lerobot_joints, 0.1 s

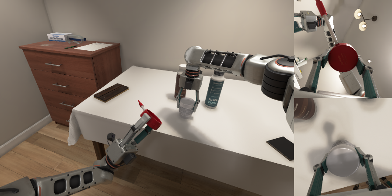R joints -62 138 71 52 135 -101 -89, 742 -498 59, 0 0 -100, -79 -61 0, 74. L joints 90 -7 -122 53 44 98 58, 596 -212 170, 0 -73 68, -39 63 67, 75. Torso joints 149. Camera 232 -37 509, 78 -35 -52, -41 -91 0
{"right_j1.pos": -61.7, "right_j2.pos": 137.7, "right_j3.pos": 70.8, "right_j4.pos": 51.6, "right_j5.pos": 134.6, "right_j6.pos": -100.9, "right_j7.pos": -88.9, "right_grip.pos": 51, "left_j1.pos": 90.1, "left_j2.pos": -7.4, "left_j3.pos": -122.5, "left_j4.pos": 52.6, "left_j5.pos": 43.8, "left_j6.pos": 97.7, "left_j7.pos": 57.6, "left_grip.pos": 52, "t1.pos": 148.7}

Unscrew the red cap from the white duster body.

{"right_j1.pos": -61.5, "right_j2.pos": 137.7, "right_j3.pos": 70.7, "right_j4.pos": 51.6, "right_j5.pos": 134.8, "right_j6.pos": -101.0, "right_j7.pos": -88.5, "right_grip.pos": 71, "left_j1.pos": 90.2, "left_j2.pos": -7.4, "left_j3.pos": -122.5, "left_j4.pos": 52.6, "left_j5.pos": 43.8, "left_j6.pos": 97.7, "left_j7.pos": 57.5, "left_grip.pos": 38, "t1.pos": 148.7}
